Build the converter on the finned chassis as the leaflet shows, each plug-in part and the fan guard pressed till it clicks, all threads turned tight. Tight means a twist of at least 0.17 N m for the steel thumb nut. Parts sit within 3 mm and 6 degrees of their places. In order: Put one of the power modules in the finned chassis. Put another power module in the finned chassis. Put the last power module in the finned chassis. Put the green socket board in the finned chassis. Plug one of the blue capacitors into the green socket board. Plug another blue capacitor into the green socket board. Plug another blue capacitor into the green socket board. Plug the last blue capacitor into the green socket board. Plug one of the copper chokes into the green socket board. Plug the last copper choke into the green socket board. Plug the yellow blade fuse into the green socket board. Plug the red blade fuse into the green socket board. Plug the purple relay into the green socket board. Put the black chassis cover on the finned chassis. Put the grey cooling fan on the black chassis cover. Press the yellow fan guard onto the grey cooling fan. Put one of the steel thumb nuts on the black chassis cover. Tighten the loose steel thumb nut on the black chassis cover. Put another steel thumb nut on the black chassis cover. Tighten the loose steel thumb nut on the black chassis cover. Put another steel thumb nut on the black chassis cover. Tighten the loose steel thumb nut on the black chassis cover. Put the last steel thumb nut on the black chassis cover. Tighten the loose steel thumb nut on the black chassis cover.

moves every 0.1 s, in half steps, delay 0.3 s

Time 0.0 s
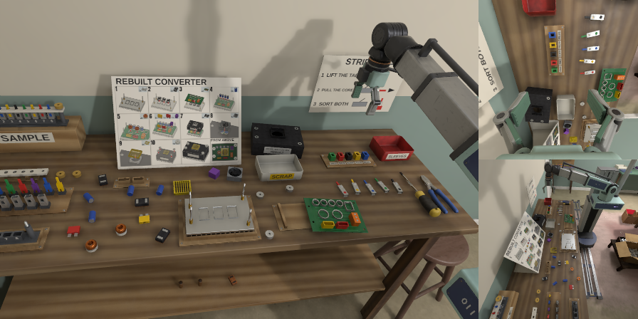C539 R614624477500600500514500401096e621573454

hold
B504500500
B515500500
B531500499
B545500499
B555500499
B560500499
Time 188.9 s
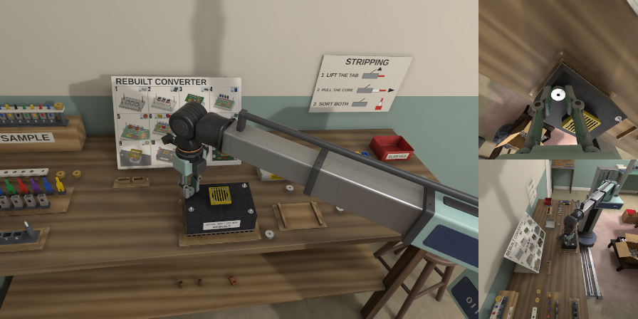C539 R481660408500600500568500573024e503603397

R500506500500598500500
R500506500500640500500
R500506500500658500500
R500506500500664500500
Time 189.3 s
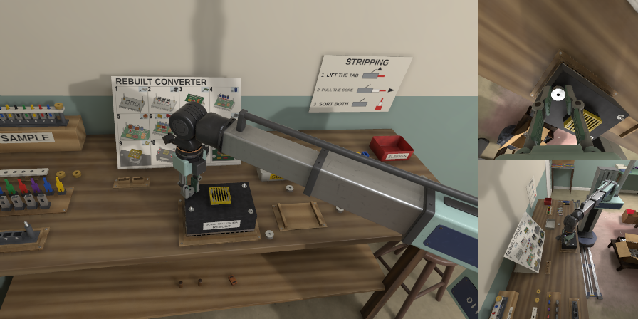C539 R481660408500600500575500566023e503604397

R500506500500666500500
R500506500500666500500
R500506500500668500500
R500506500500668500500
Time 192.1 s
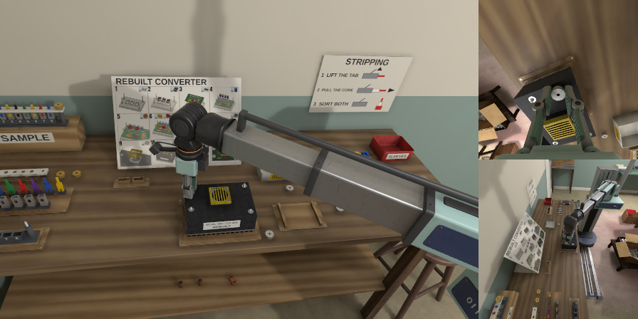C539 R481660408500600500523500597023e503604397

R500506500500500500506
hold
hold
R500502500500492500500
R501500499500452500500
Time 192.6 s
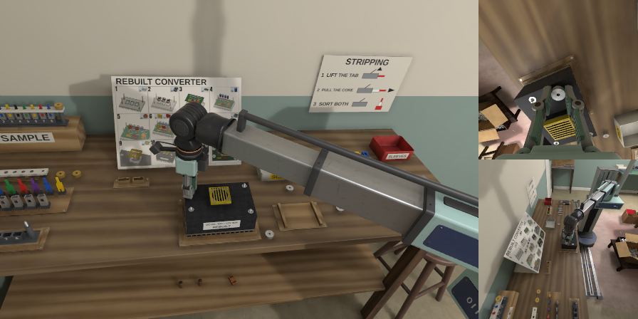C539 R481660408500600500524500597023e503604397

R500500500500404500500
R500500500500364500500
R500500500500346500500
R500500500500338500500
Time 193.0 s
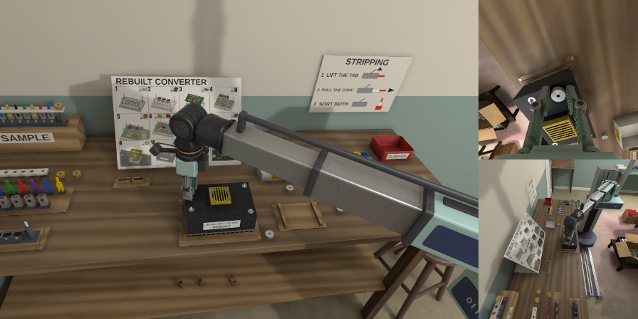C539 R481661408500600500518500598030e503604397

R500500500500336500500
R500500500500336500500
R500498500500336500500
R500498500500334500500
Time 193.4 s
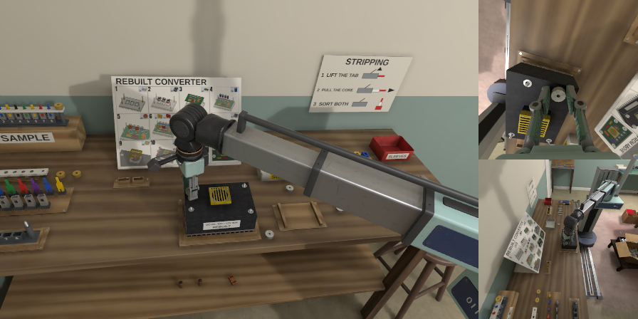C539 R481661408500600500455500589030e503604396

R500498500500334500500
R500500500500334500500
R500500500500336500500
R500500500500336500500
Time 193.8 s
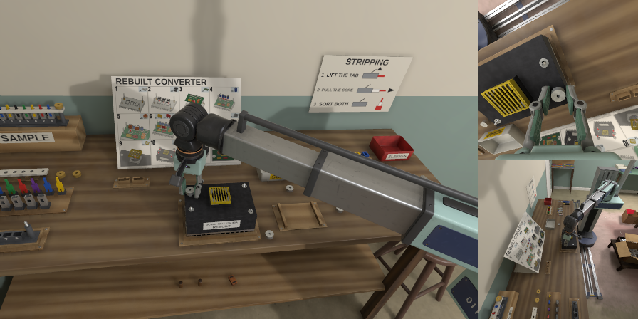C539 R481660408500600500401500511030e503604397

R500500500500336500500
R500500500500334500500
R500500500500334500500
R500500500500334500500
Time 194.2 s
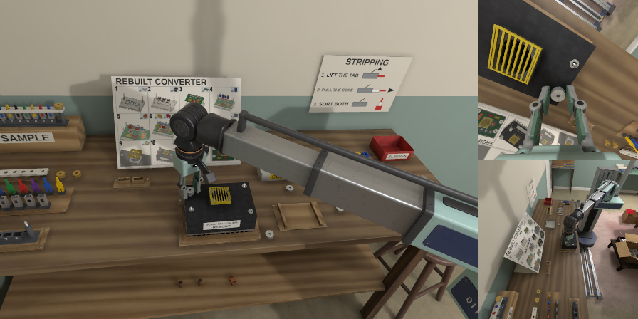C539 R481660408500600500429499430030e503604397

R500500500500336500500
R500500500501336501500
R500498500501336501500
R500498500501334501500
